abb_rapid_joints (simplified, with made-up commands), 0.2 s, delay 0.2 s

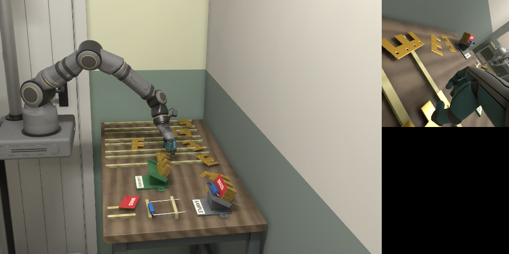R joints 24 48 27 91 108 -55 -63, 549 -124 890, 0 2 -100, 28 -96 -2, 17, tips 14 18 90, 14 60 91, 5 36 63. Torso joints 591. Base. Camera 321 -1751 1626, 17 92 -36, 98 -17 3
MoveAbsJ [24.4,47.6,27.0,91.2,107.9,-55.3,-63.5], v10, fine, tool0;
g_MoveTo 17.4;
Set_thumb [13.7,18.4,90.1];
Set_index [14.0,60.4,91.0];
Set_middle [5.2,36.5,62.5];
Set_torso [591.2];
Set_base [0.0,0.0,0.0];

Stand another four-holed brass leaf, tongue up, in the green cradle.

MoveAbsJ [19.4,52.6,26.1,86.2,114.0,-66.0,-52.8], v100, fine, tool0;
g_MoveTo 17.6;
Set_thumb [13.8,18.3,90.1];
Set_index [14.1,60.5,91.0];
Set_middle [5.2,36.7,63.1];
Set_base [0.1,0.1,0.0];
